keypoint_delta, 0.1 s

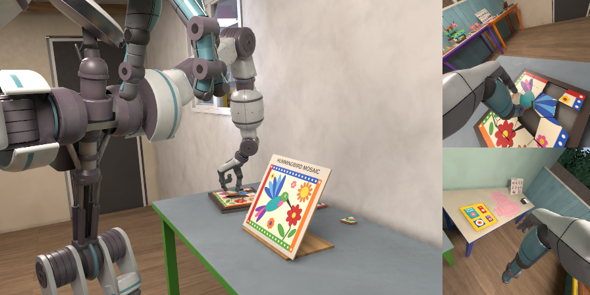R -61 -8 415, 0 100 0, 75 0 -66, 119, tips 21 -14 152, 30 130 154, 6 130 155. L 16 471 1688, 5 99 14, 96 -1 -29, 22, tips 21 -29 153, 23 -86 155, 9 -56 78. Base. Camera 538, -1 16 99, 100 6 0

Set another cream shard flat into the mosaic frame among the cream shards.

R500500500t500500500i500500500m500500500 L500503501485501503515501494t502481495i503519495m500500500 B500500500
